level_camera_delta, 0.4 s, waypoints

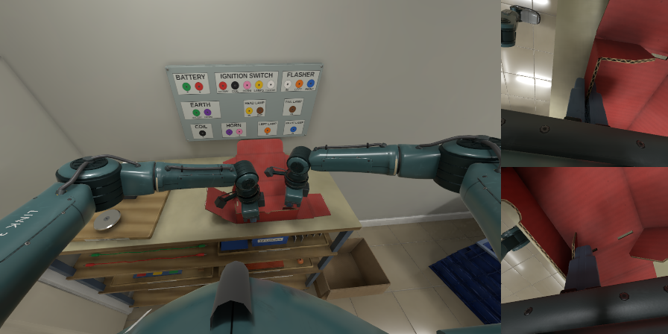R 137 506 364, 1 100 0, 20 0 98, 0. L 8 519 326, 11 99 2, -8 -1 100, 3. Base. Camera 553, 0 66 75, 100 0 0

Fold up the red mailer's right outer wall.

R555489496521478499500 L500503500499501500497 B500500500
